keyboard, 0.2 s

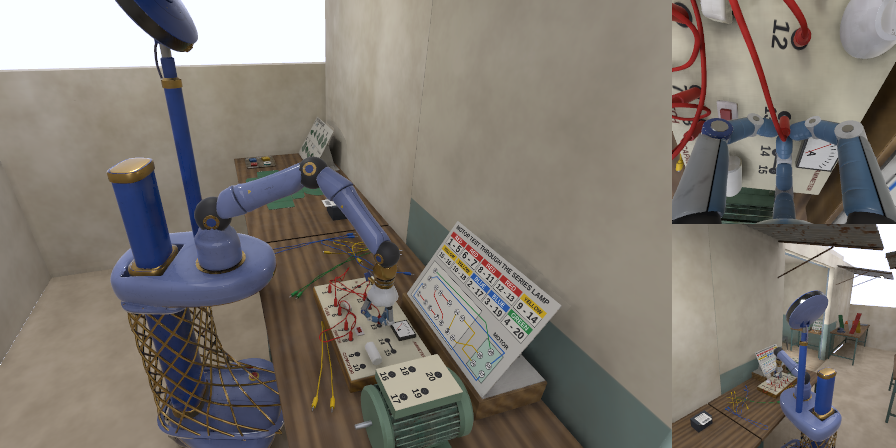R 144 838 896, -1 100 0, 100 1 -6, 6, tips 0 -14 134, 9 9 133, -5 3 130. Base. Camera 909, 0 48 88, 100 -1 0

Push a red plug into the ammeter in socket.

> x6 index 1 -1 0 middle -1 0 0
